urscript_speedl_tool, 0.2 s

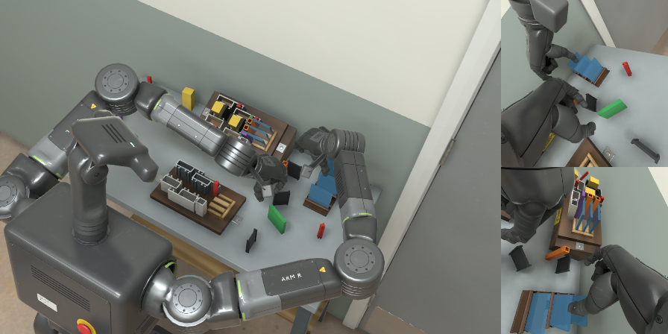R 241 1165 964, 20 96 18, -61 -2 79, 53, tips 15 0 125, 15 93 125, 6 43 74, -10 40 66, -22 39 60. L 124 1166 854, -1 100 0, -82 -1 -57, 18, tips 15 -23 124, 15 -70 126, 7 -43 74, -10 -40 66, -22 -39 59. Base. Camera 1277, 5 78 62, 100 -7 0

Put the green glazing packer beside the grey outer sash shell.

speedl(in_tool([-0.105, -0.052, 0.033, -0.13, -0.11, -0.56]), a=5) # right
rq_move(114) # right
set_thumb([0.000, 0.000, 0.000]) # right
set_index([0.000, 0.000, 0.000]) # right
set_middle([0.000, 0.000, 0.000]) # right
set_ring([0.000, 0.000, 0.000]) # right
set_little([0.000, 0.000, 0.000]) # right
speedl(in_tool([0.109, -0.038, 0.091, 0.00, 0.00, 0.00]), a=5) # left
rq_move(206) # left
set_thumb([0.000, 0.000, 0.000]) # left
set_index([0.000, 0.000, 0.000]) # left
set_middle([0.000, 0.000, 0.000]) # left
set_ring([0.000, 0.000, 0.000]) # left
set_little([0.000, 0.000, 0.000]) # left
set_base([0.000, 0.000, 0.00])
